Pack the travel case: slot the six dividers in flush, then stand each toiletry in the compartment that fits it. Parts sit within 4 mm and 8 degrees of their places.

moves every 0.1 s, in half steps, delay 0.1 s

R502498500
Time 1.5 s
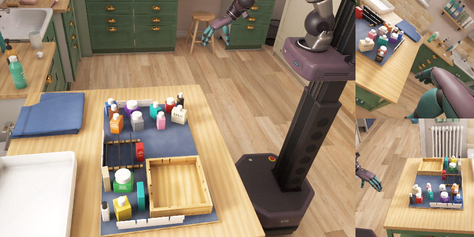C539 R556652587500600500401500487096t515488623i521606624m504606625r487607622l472604602e622528561

hold
Ri501500500r500489501l500498501
Ri502500500m501500500r500458494l502476507
Rm502500500r502436467l506446496
Rm502500500r503448447l507438468
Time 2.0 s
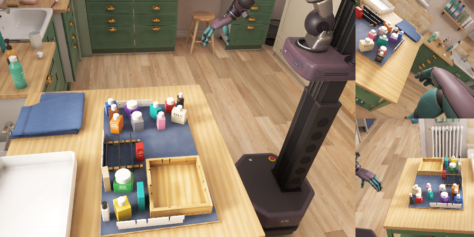C539 R556652587500600500401500487096t515488623i522605624m504606625r487579621l473591608e622528561

Ri501500500r502477454l504461454
Rr501497475l502488462
Rr500500493
Rr500500498
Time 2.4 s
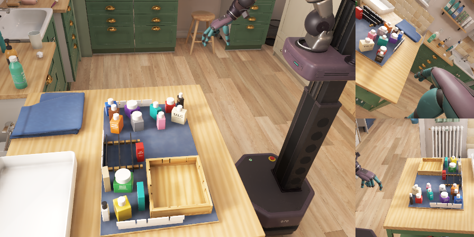C539 R556652587500600500401500487096t515488623i524605624m506606625r490541569l478539565e622528561

Rr500500498l500500498 B501502500
B504509501
B508518502
B513528502
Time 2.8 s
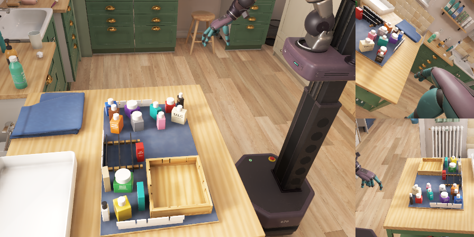C539 R556652585500600500401500487096t515488623i524605624m506606625r490540566l478539560e621528557

R501500494 B517536502
B520544503
B523550504
B525555505
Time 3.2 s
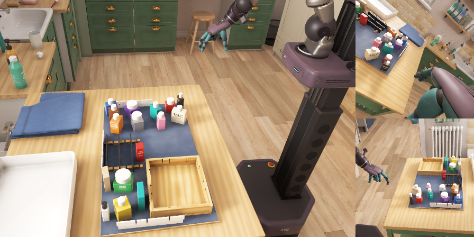C539 R550652566500600500401500486096t515488623i524605624m506606625r490540566l478539560e615528538

B526559505
B527561505
B529563505
B529563505
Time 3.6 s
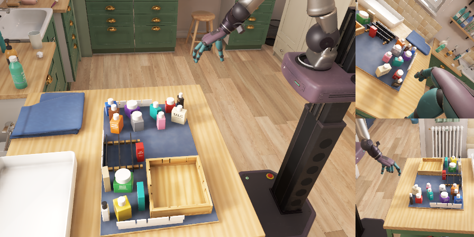C539 R543652541500600500401500485096t515488623i524605624m506606625r490540566l478539560e609528517

B528561505
B526558504
B524554504
B522548504
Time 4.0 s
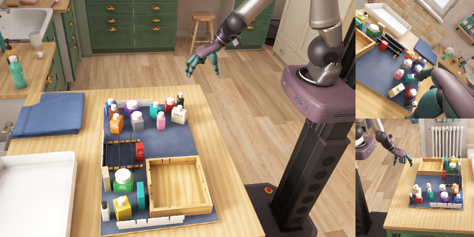C539 R535652511500600500401500483096t515488623i524605624m506606625r490540566l478539560e601528488

B519541504
B516534503
B512526502
B508517501
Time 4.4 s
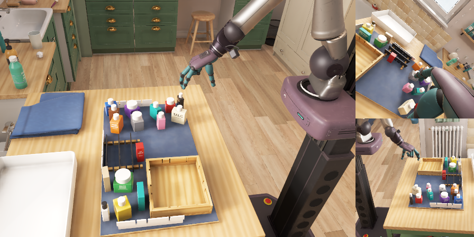C539 R529652490500600500402500482096t515488623i524605624m506606625r490540566l478539560e596528468

B503508500
hold
hold
hold
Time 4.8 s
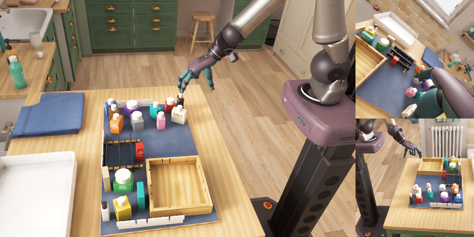C539 R528652485500600500402500482096t515488623i524605624m506606625r490540566l478539560e595528463

hold
hold
hold
hold
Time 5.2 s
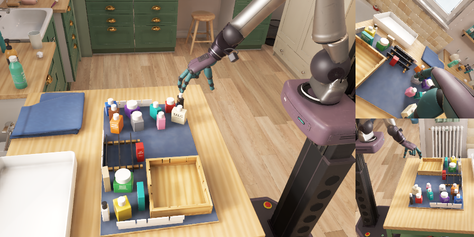C539 R528652485500600500402500482096t515488623i524605624m506606625r490540566l478539560e595528463

hold
R502506500e500508500
R502522500e500522500
R502542500e498540502
R502558500e494554501
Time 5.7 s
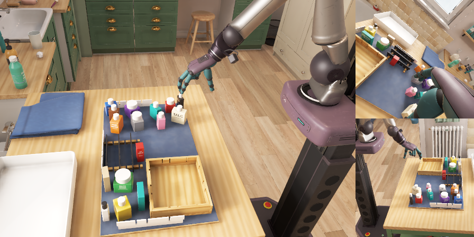C539 R528655485500600500402500482096t515488623i524605624m506606625r490540566l478539560e595531463

R502564500e491560502
R502564500e494560501
R502552500e504556499
R504536501e511544498
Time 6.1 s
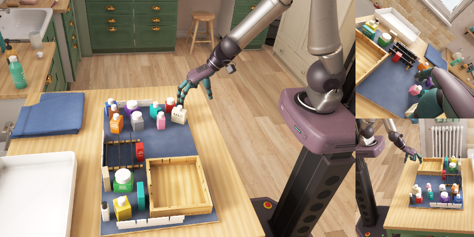C539 R528664485500600500402500482096t515488623i524605624m506606625r490540566l478539560e594538463

hold
hold
R502500500
hold
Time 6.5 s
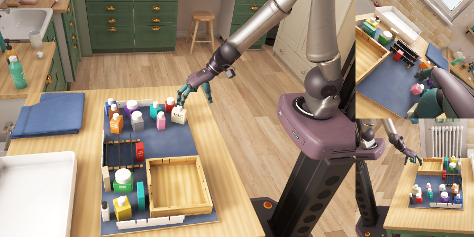C539 R528667485500600500402500482096t515488623i524605624m506606625r490540566l478539560e595544463

hold
R494500501t500502501i500497501m500498500
R484500499t500512501i500485501m500488500
R466500497t500511501
R446500495t500514501i500489500m500488500
R424498495500500502500t500512500i500490500m500488500
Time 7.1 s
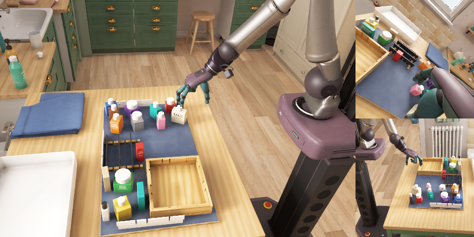C539 R525667485500600500402500482079t515498624i524591626m506596625r490540566l478539560e593545463

R406498491t500512500i500489500m500488500
R392498491t500512500i500489500m500488500
R386498488t500511500i500489500m500488500
R382498489499500504500t500510500i500488500m500488500
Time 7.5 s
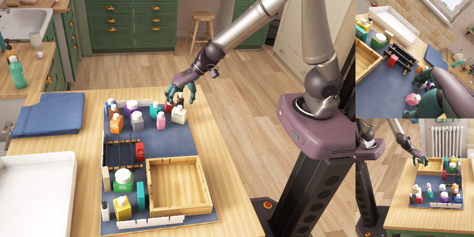C539 R512667484500600500402500482055t515511625i524580626m506583625r490540566l478539560e586548461

R382498489t500509500i500487500m500488500
R382498489t500509500i500487500m500488500
R382498489t500510500i500494500m500489500
R382500489t500511500i500495500m500494500
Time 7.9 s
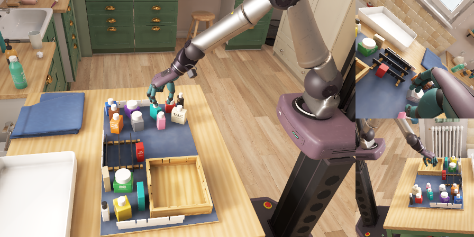C539 R493667482499600499402499482029t515522625i524566626m506568626r490540566l478539560e576555459

R382500489501502504500t500503499i500496499m500498499
R384506489t501513496i499491497m500493497r500500498l501500498
R384514487t500503499i500498499m500498499r500499500l501500499
R384530489499500504500t501511497i499496498m500495498r500500498l501500498
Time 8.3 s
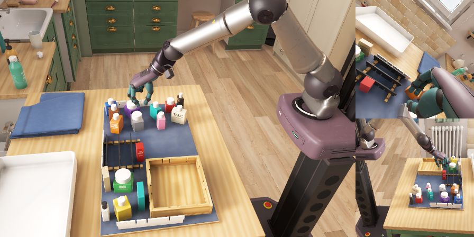C539 R472668480498600500402498483008t516535623i523557624m506559624r490540565l479539559e562568454

R382546487t501515495i499495498m500494497r500500497l500500497
R384560489t500497501i500502501m500501501r500500501l500500501e426618514
R388570490t500499501i500501501m500500501r500501500l500501500
R400568490499500504500t499489504i501506502m500506503r500500502l500500502
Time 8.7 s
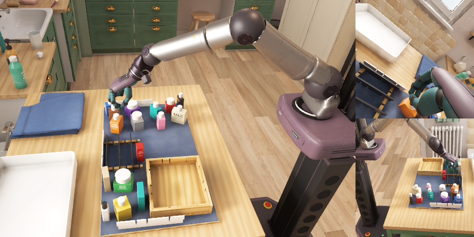C539 R453675478498600500402497482000t516541621i523556624m506556623r490540564l479539558e551586455

R416562493r500500501l500500501
R438546494r500500502
R460532498
R478516498
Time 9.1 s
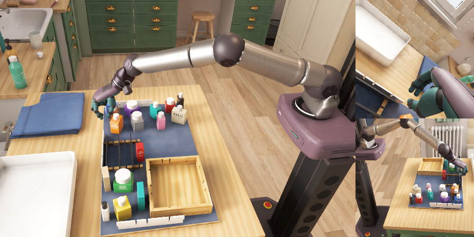C539 R440684477497600499402497482011t515534624i524560625m506560625r490540566l479539559e545599457

hold
hold
hold
hold
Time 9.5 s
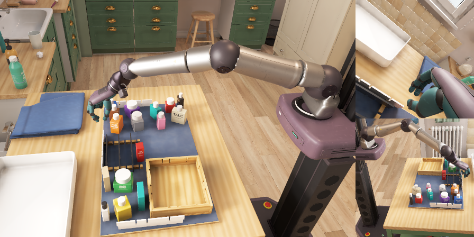C539 R437686476496600499402496483012t515533624i524561625m506561625r490540566l479539559e544604458

R502500500
hold
R504504501
R504512503
R504530503500502500500
R504554503
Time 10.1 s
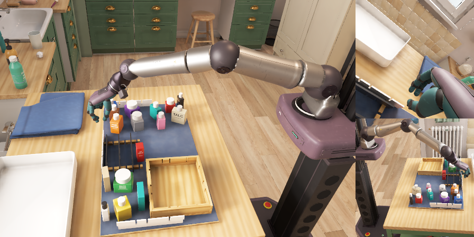C539 R437687477496600499402496483012t515533624i524561625m506561625r490540566l479539559e544605458

R504572503
R504580501
R502574500
R502560500
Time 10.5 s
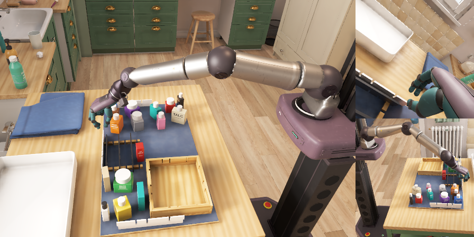C539 R437696477496600499401496483012t515533624i524561625m506561625r490540566l479539559e543610459

R504544501
R502528500
R504516499t500506500i500495500m500496500
R502508500
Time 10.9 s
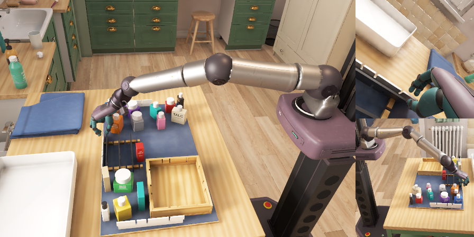C539 R437705477496600499401496483012t515533624i524561625m506561625r490540566l479539559e542616460

Rt500506500i500495500m500495500
R502502500t500505500i500495500m500495500
Rt500505500i500495500
Rt500502500i500499500m501500500
